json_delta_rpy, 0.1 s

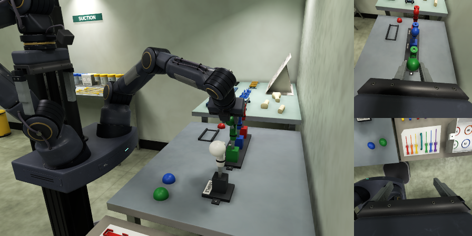R 271 -331 1159, 0 0 -100, 0 -100 0, 110. L 608 99 1005, 0 71 -71, 100 0 0, 34. Base. Camera 769 -735 1294, -38 87 -31, 92 39 -4

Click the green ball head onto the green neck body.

{"left": {"position": {"x": -0.4, "y": 0.9, "z": -2.1}, "grip": 0.00}}
